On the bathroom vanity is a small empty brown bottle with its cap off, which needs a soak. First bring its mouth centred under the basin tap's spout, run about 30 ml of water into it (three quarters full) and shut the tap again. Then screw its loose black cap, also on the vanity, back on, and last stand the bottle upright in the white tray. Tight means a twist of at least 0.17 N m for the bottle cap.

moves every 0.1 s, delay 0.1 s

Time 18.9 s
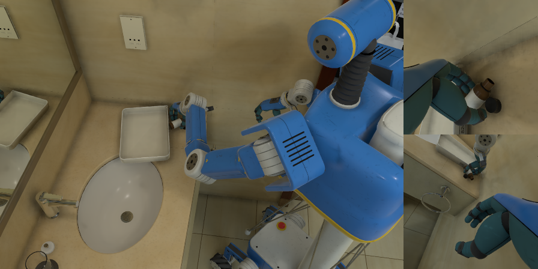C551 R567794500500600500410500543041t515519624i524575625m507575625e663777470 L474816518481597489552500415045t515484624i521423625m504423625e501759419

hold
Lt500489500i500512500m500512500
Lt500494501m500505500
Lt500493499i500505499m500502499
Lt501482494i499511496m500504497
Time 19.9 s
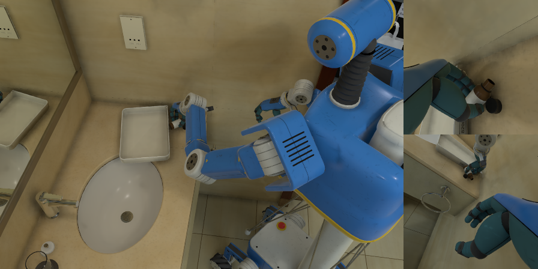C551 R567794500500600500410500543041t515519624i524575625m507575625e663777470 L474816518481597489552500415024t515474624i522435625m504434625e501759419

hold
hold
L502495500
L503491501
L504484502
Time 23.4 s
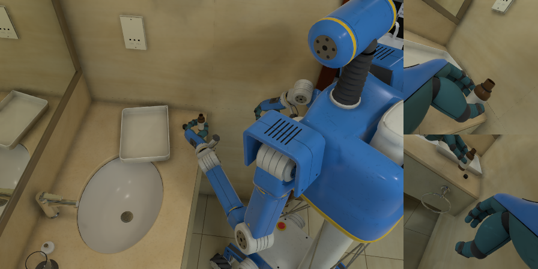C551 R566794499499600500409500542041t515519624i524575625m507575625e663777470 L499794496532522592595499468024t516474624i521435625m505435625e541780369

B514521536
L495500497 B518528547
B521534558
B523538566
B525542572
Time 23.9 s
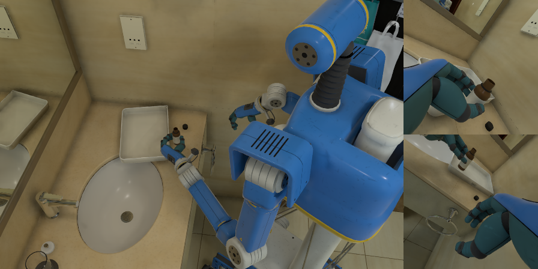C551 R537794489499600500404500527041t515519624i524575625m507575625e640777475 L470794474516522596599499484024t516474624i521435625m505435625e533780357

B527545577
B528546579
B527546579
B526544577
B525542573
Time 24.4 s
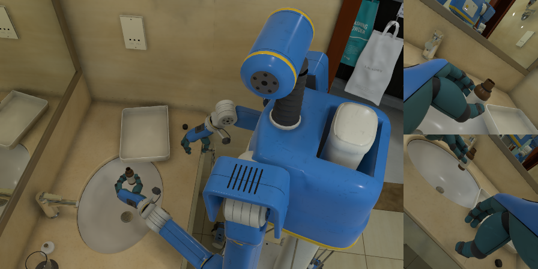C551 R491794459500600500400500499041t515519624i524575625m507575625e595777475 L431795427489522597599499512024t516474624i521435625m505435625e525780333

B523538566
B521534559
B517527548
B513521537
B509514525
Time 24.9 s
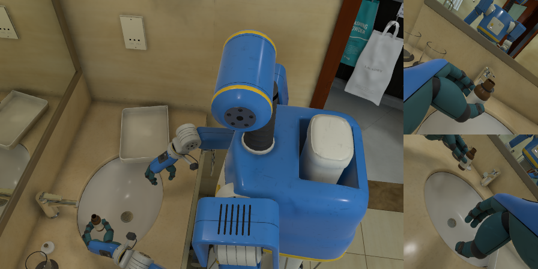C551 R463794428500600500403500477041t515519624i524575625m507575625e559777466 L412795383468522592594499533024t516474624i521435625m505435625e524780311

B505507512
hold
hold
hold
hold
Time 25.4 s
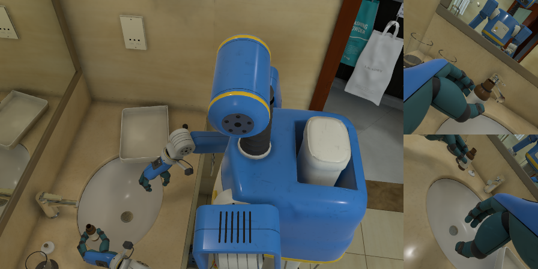C551 R460794424500600500403500474041t515519624i524575625m507575625e553777464 L410794377465522591593499536024t516474624i521435625m505435625e525780307

hold
hold
hold
hold
R489492500500494501500 L501502504
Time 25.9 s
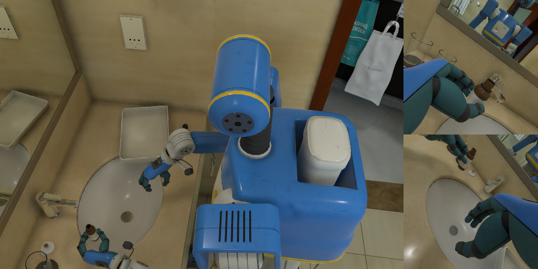C551 R460794423500600500403500474041t515519624i524575625m507575625e552777463 L410794377465522591593499536024t516474624i521435625m505435625e524780307

R475486500501487501500 L500506508
R464481500501482501500 L499509511
R458478500501480501500 L499510512
R456477500501478502500 L500511513499501500500
R455477499502477502500 L500512514
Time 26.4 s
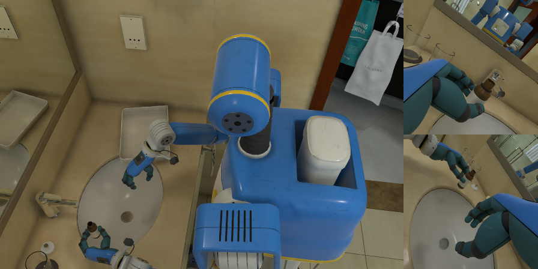C551 R444786423498600501414499449041t515519624i524575625m507575625e532776470 L410799382465522591593499536024t516474624i521435625m505435625e523781310

R455479499502478502500e442483509 L500513515
R454481499501478502500e445481505 L500514515
R455485499501477502500e448479503 L500513514499501500500
R454487499501477502500e450476500 L500512514
R455490499501477502500e453474496 L500510513
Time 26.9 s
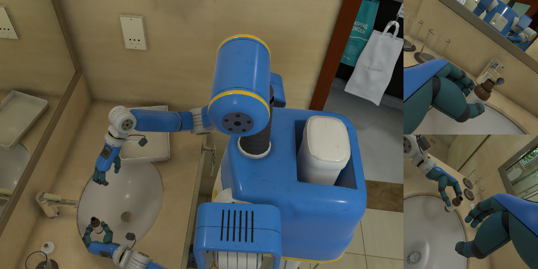C551 R419777423494600502443499418041t515519624i524575625m507575625e501767475 L409806390466523591594500535024t516474624i521435625m505435625e520782315

R455492499502477502500 L500509511500500501500t502473491
R458494499502479502500 L500508509
R462494499501481502500 L500507508
R469496499501484502500 L500506507
R477497499501488502500 L501504506
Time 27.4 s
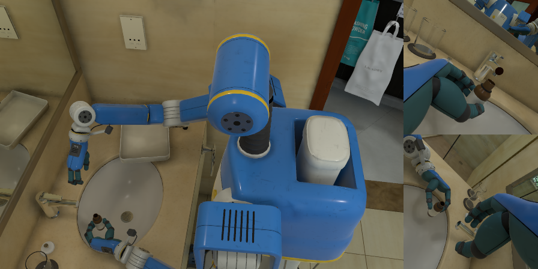C551 R396774423491600501478499402041t515519624i524575625m507575625e478752471 L409812395466523591594501535024t515474624i521435625m505435625e517782318

R488497500 L501502504
R497498500500498501500 L501499501
R501498500
hold
hold
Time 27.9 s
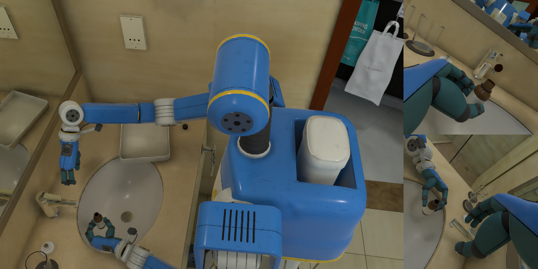C551 R392774422490599501486499401041t515519624i524575625m507575625e472747468 L409813397466523591594501535024t515474624i521435625m505435625e516782320

hold
R494503494 L495500503498501499500
R487507489 L489502506496501499500
R481509483501500500500 L483503509495500498500
R478511482 L481504510494500498500
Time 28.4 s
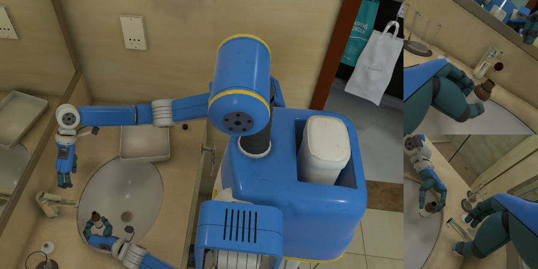C551 R388776420490599501486500401041t515519624i524575625m507575625e470746466 L405814398467527591594501534024t515474624i521435625m505435625e513782321

R477512480 L480503511493500498500
R479513481 L479503510493500498500
R483515484 L480501508496500498500
R487518489 L482500505498500499500
R494518494 L486499502
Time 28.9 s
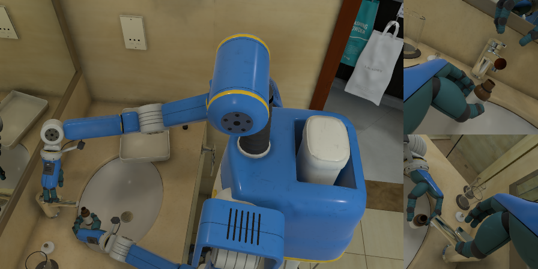C551 R377784410490599502486500401041t515519624i524575625m507575625e461739453 L394817403469537588594501533024t515474624i521435625m505435625e505781331

R499515497 L489498501
R502508500 L494498500
hold
hold
hold
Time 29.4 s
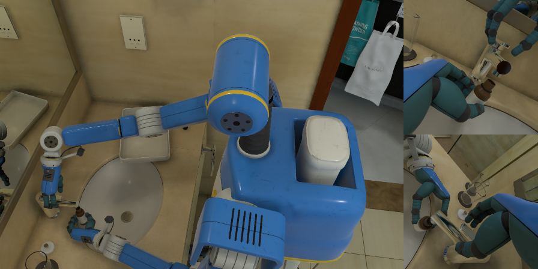C551 R375790409490599502486500401041t515519624i524575625m507575625e460738450 L390817404469537587594501533024t515474624i521435625m505435625e499780332

L501498500
hold
Rt500511500i500488500m500489500
hold
Rt500511500i500487500m500488500
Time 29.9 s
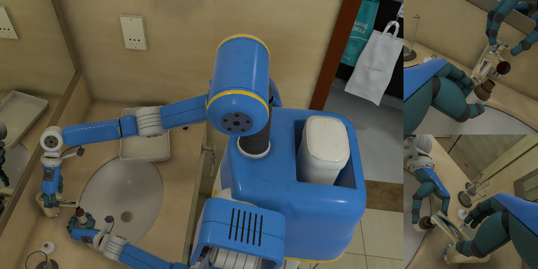C551 R375790409490599502486500401031t515523624i524569626m507570625e460738450 L390817404469537587594501533024t515474624i521435625m505435625e499780332

Rt500509500i500494500m500495500
Rt500503500i500495500m500495500
Rt500502500i500500499m500501500
Rt500502499i499496499m500498499
Rt501508497i499494498m499495498
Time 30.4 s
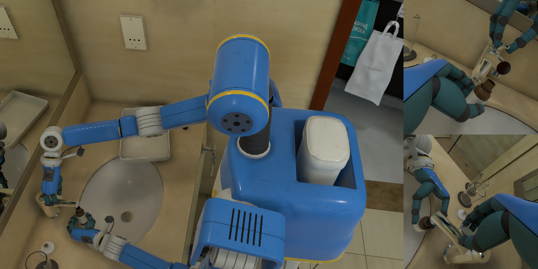C551 R375790409490599502486500401016t515532624i524562626m507563626e460738450 L390817404469537587594501533024t515474624i521435625m505435625e499780332

Rt501513496i498491498m499492497
Rt501513496i499491497
Rt501513496i499491497m500492497
hold
hold
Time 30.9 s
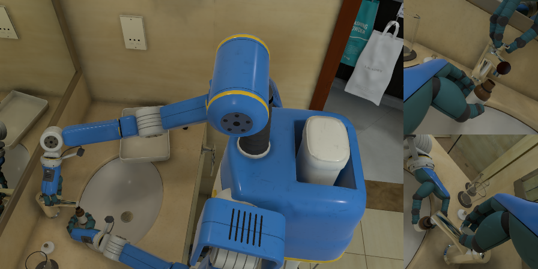C551 R375790409490599502486500401013t516533624i524560626m506562625e460738450 L390817404469537587594501533024t515474624i521435625m505435625e499780332

R500497501500501497500
R500495501499500495500
hold
R501497501500500499500
hold
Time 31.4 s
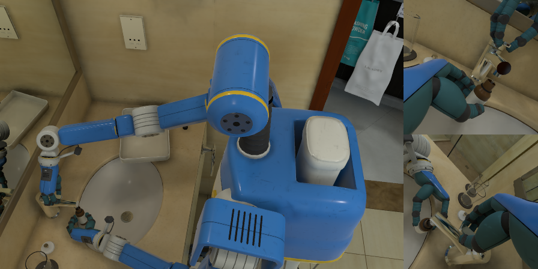C551 R375789409494600501486500401013t516533624i525560625m507561625e458734447 L390817404469537587594501533024t515474624i521435625m505435625e499780332

hold
hold
hold
hold
Lt503472490i499520493m500511496
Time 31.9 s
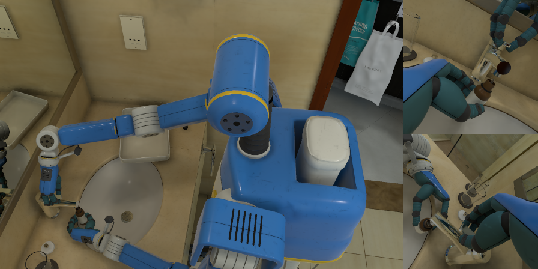C551 R375789409494600501486501401013t516533624i525560625m507562625e458734447 L390817404469537587594501533024t515474624i521435625m505435625e499780332

hold
hold
hold
hold
hold
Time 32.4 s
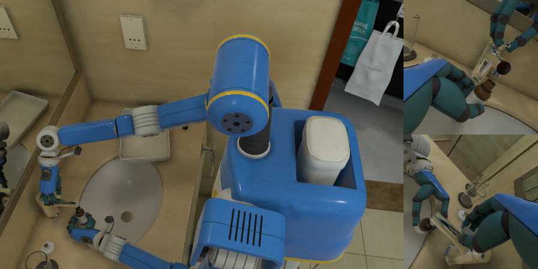C551 R375789409494600501486501401013t516533624i525560625m507562625e458734447 L390817404469537587594501533024t515474624i521436625m504435625e499780332

hold
hold
hold
hold
hold
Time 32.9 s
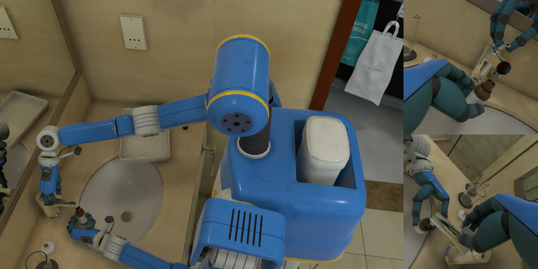C551 R375789409494600501486501401013t516533624i525560625m507562625e458734447 L390817404469537587594501533024t515474624i521436625m504435625e499780332

hold
hold
hold
hold
hold
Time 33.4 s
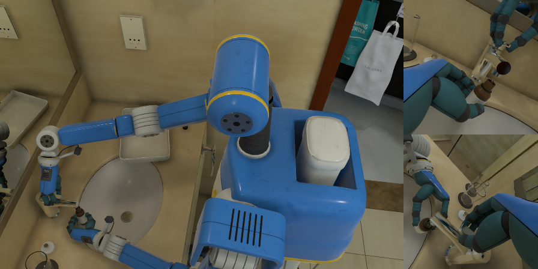C551 R375789409494600501486501401013t516533624i525560625m507562625e458734447 L390817404469537587594501533024t515474624i521436625m504435625e499780332

hold
hold
hold
hold
hold
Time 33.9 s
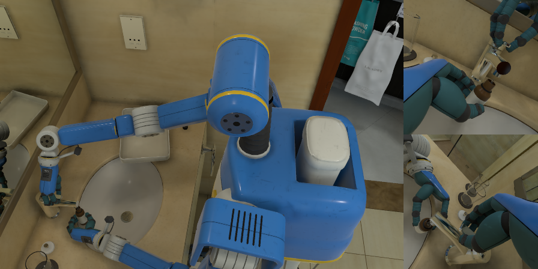C551 R375789409494600501486501401013t516533624i525560625m507562625e458734447 L390817404469537587594501533024t515474624i521436625m504435625e499780332

hold
hold
hold
hold
hold
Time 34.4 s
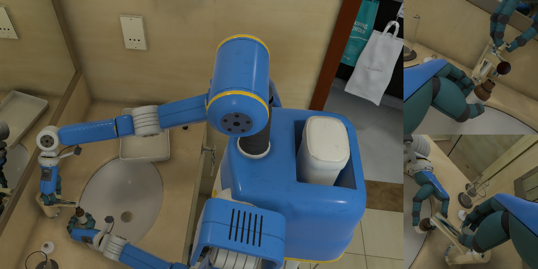C551 R375789409494600501486501401013t516533624i525560625m507562625e458734447 L390817404469537587594501533024t515474624i521436625m504435625e499780332

hold
hold
hold
hold
hold
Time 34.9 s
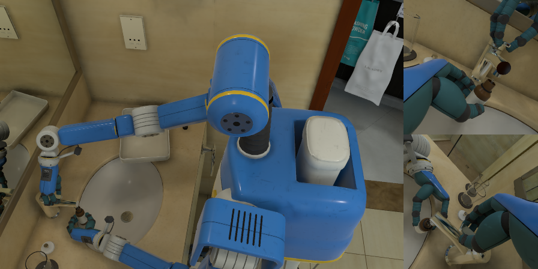C551 R375789409494600501486501401013t516533624i525560625m507562625e458734447 L390817404469537587594501533024t515474624i521436625m504435625e499780332

hold
hold
hold
hold
hold
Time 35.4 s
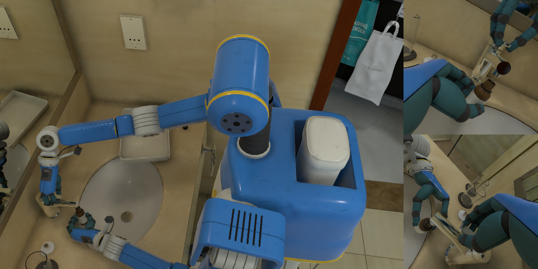C551 R375789409494600501486501401013t516533624i525560625m507562625e458734447 L390817404469537587594501533024t515474624i521436625m504435625e499780332

hold
hold
hold
hold
hold
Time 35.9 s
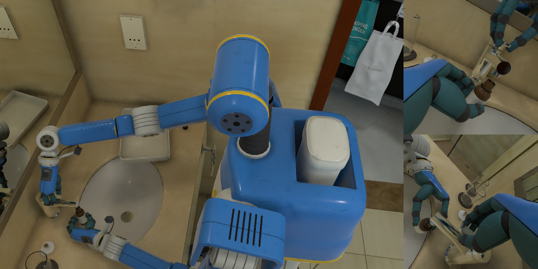C551 R375789409494600501486501401013t516533624i525560625m507562625e458734447 L390817404469537587594501533024t515474624i521436625m504435625e499780332

hold
hold
hold
hold
hold
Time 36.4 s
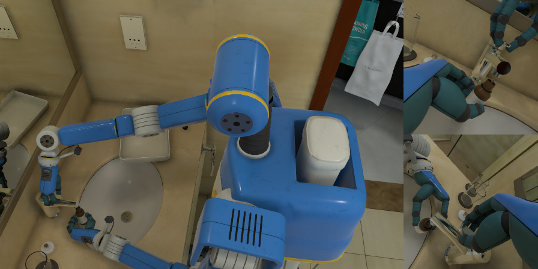C551 R375789409494600501486501401013t516533624i525560625m507562625e458734447 L390817404469537587594501533024t515474624i521436625m504435625e499780332

hold
hold
hold
hold
hold
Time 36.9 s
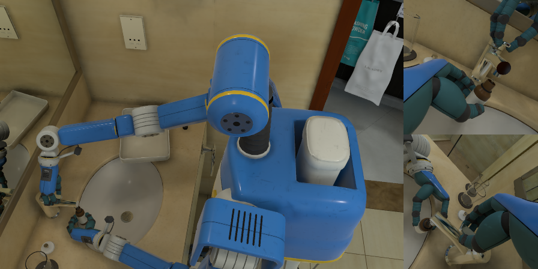C551 R375789409494600501486501401013t516533624i525560625m507562625e458734447 L390817404469537587594501533024t515474624i521436625m504435625e499780332

hold
hold
hold
hold
R501498501500500501500
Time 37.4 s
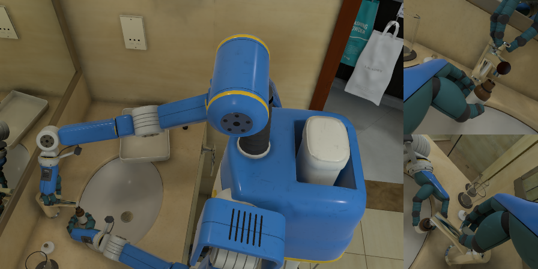C551 R375789409494600501486501401013t516533624i525560625m507562625e458734447 L390817404469537587594501533024t515474624i521436625m504435625e499780332

R502501501500500505500
R504503501501500508500
R504503501501500507500
hold
hold
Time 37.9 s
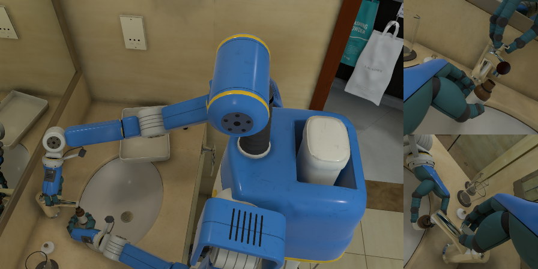C551 R375790409486599502486500401013t516533624i525560625m507562625e461740451 L390817404469537587594501533024t515474624i521436625m504435625e499780332

hold
hold
hold
hold
hold
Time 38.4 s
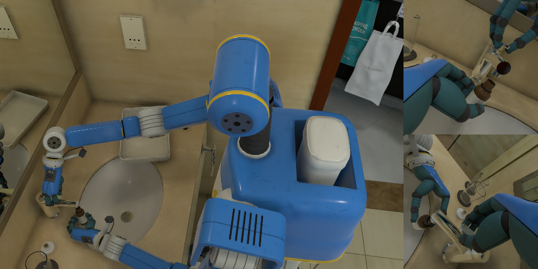C551 R375790409485599502486500401013t516533624i524560625m507562625e462740451 L390817404469537587594501533024t515474624i521436625m504435625e499780332

hold
Rt501510497i498493498m500495498
Rt500503499i499498499m500498499
Rt500499500i500501500m500501500
Rt500497500i501503500m500503500
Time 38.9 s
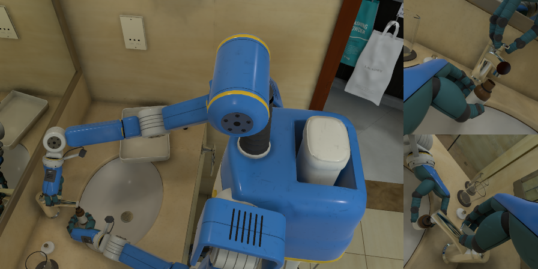C551 R375790409485599502486500401014t515533624i524561625m507562625e462740451 L390817404469537587594501533024t515474624i521436625m504435625e499780332

Rt500495500i500505500m500505500
Rt500484500i500518499m500516499
Ri499515500m499514500
Rm499509500
Rt500496500
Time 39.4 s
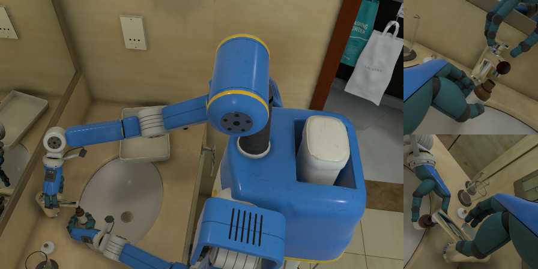C551 R375791410486599502486500401044t515518624i524577625m507577625e462740451 L390817404469537587594501533024t515474624i521436625m504435625e499780332

hold
hold
hold
R502495500
R504483502499500498500 L505498499
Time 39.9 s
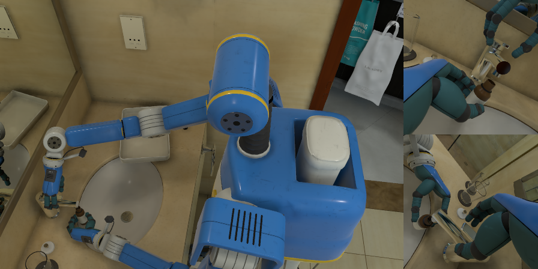C551 R375790409486599502486500401047t515516624i524578625m506578625e462740451 L390817404469537587594501533024t515474624i521436625m504435625e499780332

R508472507499501496500 L509498499
R520475519499508496500 L511498499
R533487530499516497500 L512498499
R542497539498520498500 L513498500501499500500
R544499541498520499500 L515498500
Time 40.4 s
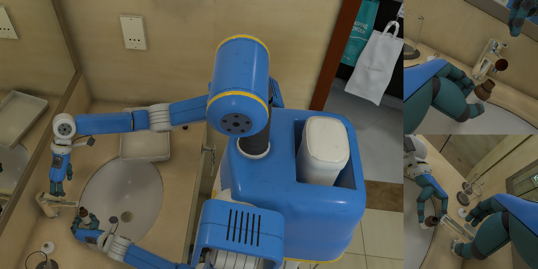C551 R385782418491600502471500404047t515516624i524578625m506578625e468746461 L394817403469537587594501534024t515474624i521436625m504435625e504781332

R544501540499519498500 L516495501
R543501539499519498500 L516494501500501501500
R543501539499519498500 L515494502501504501500
R543501539499519499500 L515493503502508500500
R542500538499519499500 L514492505503510500500
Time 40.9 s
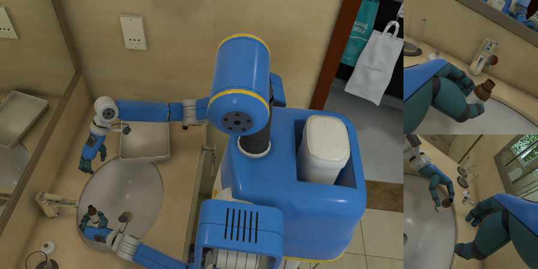C551 R408783440494600502439498421047t515516624i524578625m506578625e495760480 L402815404471536589595501531024t515474624i521436625m504435625e511782331

R543501539499519498500e552511515 L514491505503510500500
R543501539499519498500 L514491505503509501500
R543501539499519498500 L514491506503509500500
R543500539499519498500 L513490506503509500500
R542501539499519499500 L513490506502509501500
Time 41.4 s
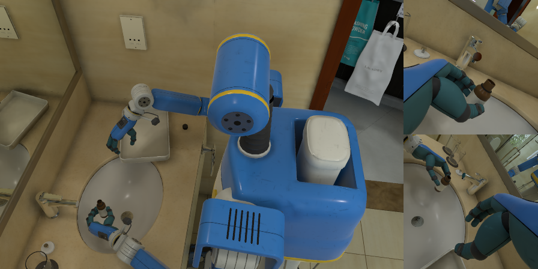C551 R430784462497600501415498447047t515516624i524578625m506578625e523765488 L410811408487531594599500514024t515474624i521436625m504435625e504780316

R543501540500519499500e551500499 L513491506502509500500
R543501539500519498500e549499495 L513490506503508500500
R543502539499519498500e547497492 L513491506503508500500
R542504539499519498500 L512492506502508501500
R542509538500519499500 L511492505502507501500
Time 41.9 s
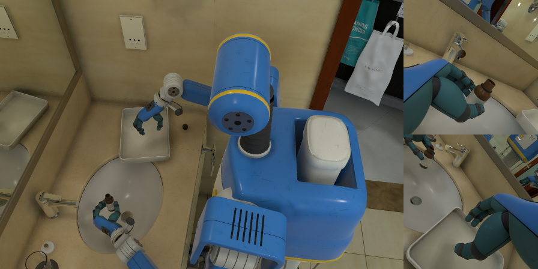C551 R450785481499600500403499476047t515516624i524578625m506578625e551764488 L417807411499528596600500501024t515474624i521436625m504435625e495775306

R541514538500519499500 L510492504502506500500
R541518537500520500500 L509493504502506500500
R541521536501520500500 L509494504501506500500
R539521534501519499500 L508494503501505500500
R536520532501517499500e521501476 L507494503501505500500
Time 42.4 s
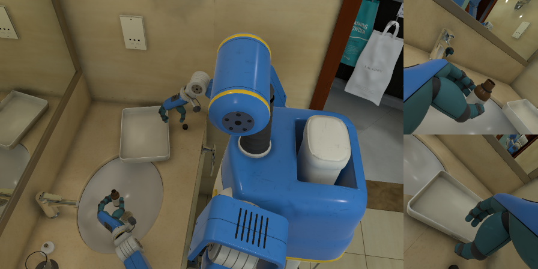C551 R474794503500600499401500515047t515516624i524578625m506578625e572763477 L422804414511525596599501488024t515474624i521436625m504435625e485770300

R530516527501514500500 L506494502501504500500
R523512520500511500500 L505496502501503500500
R514506512500507500500 L504497501501502500500
hold
R501499500
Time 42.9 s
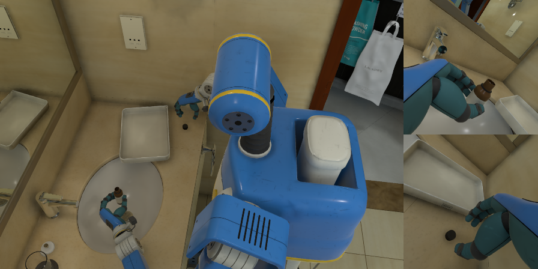C551 R486801515500600499406501534047t515516624i524578625m506578625e580763469 L425802416516523596599501483024t515474624i521436625m504435625e480766298

hold
hold
hold
hold
R500498498 L501498499
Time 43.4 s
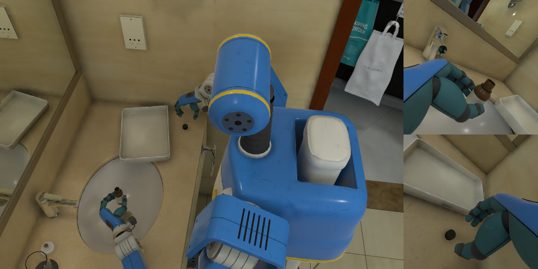C551 R486801515501600500406501534047t515516624i524578625m506578625e580763469 L425802416516523596599501483024t515474624i521436625m504435625e480766298

hold
hold
R501498499
hold
R500502499
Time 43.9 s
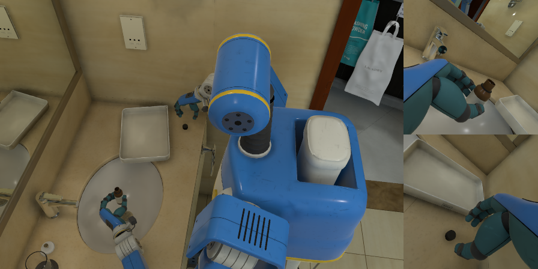C551 R485801514501600500406501534047t515516624i524578625m506578625e580763469 L425802416516523596599501483024t515474624i521436625m504435625e480766298

R497513500
R495523500
R495529500
R496529500501500501500
R498525500
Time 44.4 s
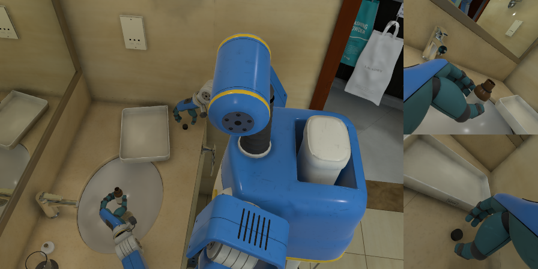C551 R483810515501600499406501534047t515516624i524578625m506578625e578765467 L425802416516523596599501483024t515474624i521436625m504435625e480766298

R500517499
R501507499
R501501499
hold
hold
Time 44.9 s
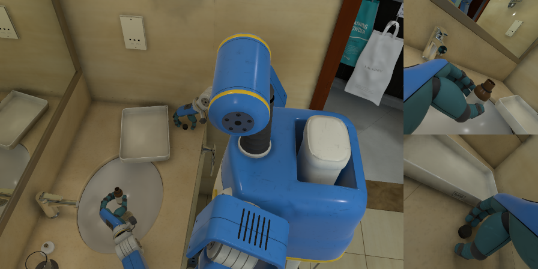C551 R483818515500600500406500534047t515516624i524578625m506578625e576767465 L425802416516523596599501483024t515474624i521436625m504435625e480766298

Rt500510500i500490500m500491500
Rt500512500i500488500m500489500
Rt500512500i500488500m500488500
Rt500510500i500488500m500488500
Rt500509500i500494500m500495500
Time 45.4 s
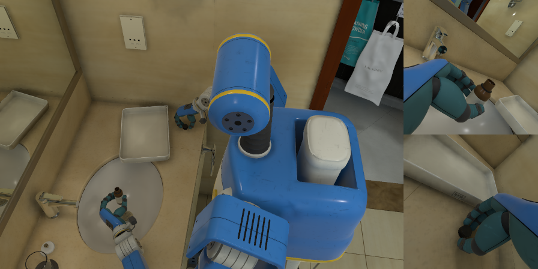C551 R483818515500600500406500534026t515526624i524567626m506568625e576767465 L425802416516523596599501483024t515474624i521436625m504435625e480766298

Rt500502500i500494499m500495500
Ri499496499m500499499
Rt502513496i498491497m500493497
Rt503525491i498487496m500489495
Rt504529488i498485494m499488494
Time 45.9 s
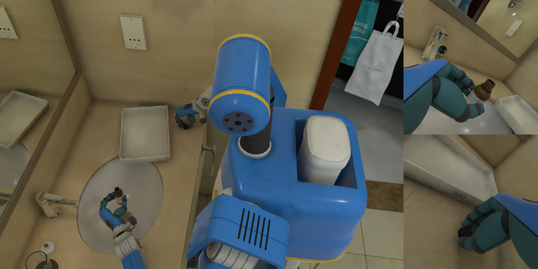C551 R483818515500600500406500534017t515529624i524562626m506561625e576767465 L425802416516523596599501483024t515474624i521436625m504435625e480766298

Rt503529488i497483494m499487495
hold
Rt504527489
Rm500487494
Rt505525490i497483494m500488494
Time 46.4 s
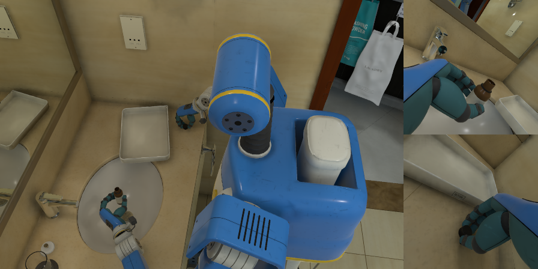C551 R483818515500600500406500534014t514532624i524562626m505560625e576767465 L425802416516523596599501483024t515474624i521436625m504435625e480766298

Rt504524491i497484494m500489495
Rt504523492i497485495
R501499500t504522492m500490495
Rt503521492i498485495
Ri498486495m500491496
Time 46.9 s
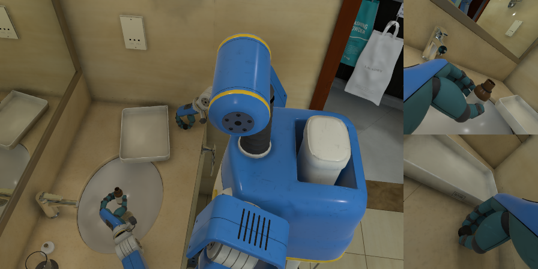C551 R483818515500600500406500534014t515532624i524562626m506560625e576767465 L425802416516523596599501483024t515474624i521436625m504435625e480766298

hold
hold
R500482499
R499464497500499500500
R495456490500492500500e503491516
